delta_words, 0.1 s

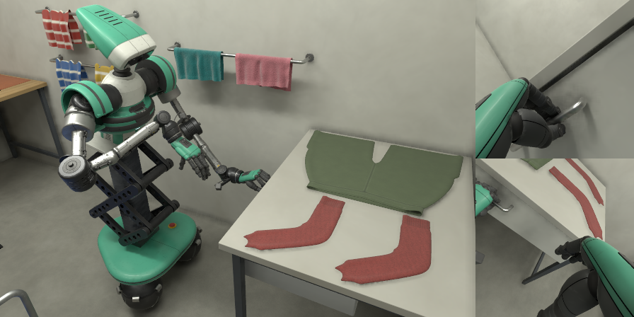R -187 698 1133, 0 100 0, 88 0 -47, 96, tips 15 -12 123, 21 106 124, 4 106 125, -13 107 122, -28 104 102. L 95 868 1222, 73 56 -40, -49 83 26, 0, tips 15 -38 125, 21 -53 127, 4 -51 126, -12 -51 122, -28 -57 109. Base. Camera 976, -2 50 87, 100 4 0

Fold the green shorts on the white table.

R right 0 L down 1 tipaway 0t504473486i498518491m501508496r500504500l500502500
